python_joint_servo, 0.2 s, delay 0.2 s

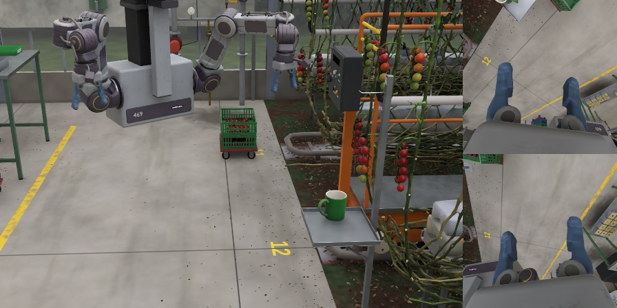R joints 166 -1 -45 84 -70 -79 26, 333 -350 567, 0 0 -100, 0 -100 0, 72. L joints 154 0 -37 74 -69 -74 35, 402 313 528, 0 0 -100, 0 -100 0, 72. Torso joints 666. Base. Camera 1855 -892 1048, -77 52 -38, 56 83 0
right.servo_j([2.902, -0.009, -0.778, 1.470, -1.215, -1.385, 0.447])
right.gripper.move(0.072)
left.servo_j([2.685, -0.003, -0.638, 1.300, -1.209, -1.284, 0.609])
left.gripper.move(0.072)
torso.move(0.666)
base.move(0.000, 0.000, 0.000)

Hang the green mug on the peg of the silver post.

right.servo_j([2.893, -0.021, -0.795, 1.480, -1.222, -1.367, 0.438])
left.servo_j([2.681, -0.014, -0.651, 1.313, -1.208, -1.268, 0.598])
torso.move(0.623)
